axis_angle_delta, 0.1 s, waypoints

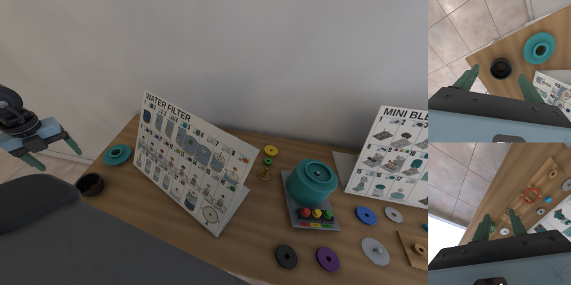R 383 -636 186, 8 -5 -100, 59 81 1, 39. L 299 573 149, 0 0 -100, 87 -50 0, 85. Base. Head 22 48. Camera 192 29 556, 62 25 -74, 37 -93 0

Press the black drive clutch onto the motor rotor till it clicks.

right position: 0.0 0.1 0.0; rotation: 0.01 0.02 -1.00 0.6
left position: 0.0 0.0 0.0
base: 0.2 1.5 5.7
head: -0.2 0.0
